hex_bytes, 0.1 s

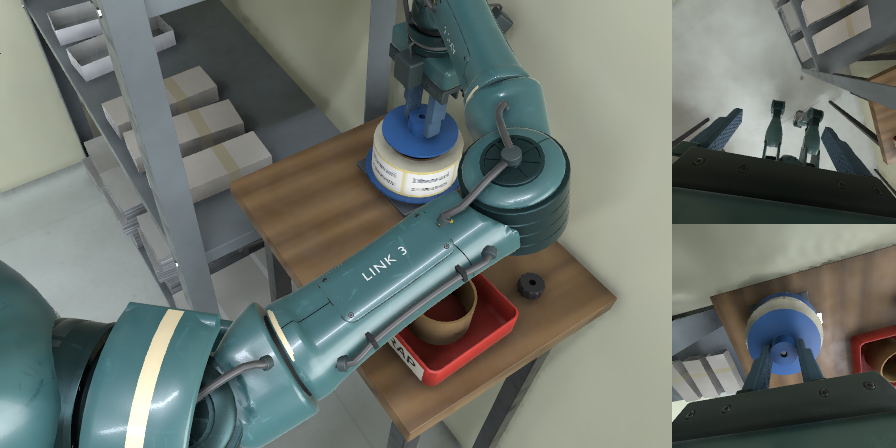R 123 600 659, 0 100 0, 53 0 -85, 33. L -428 444 598, 0 100 0, 99 0 -15, 110. Base. Camera 712, 1 78 62, 100 -1 0

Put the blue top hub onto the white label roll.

80B801842800800800FFF800800800800800800000800800800
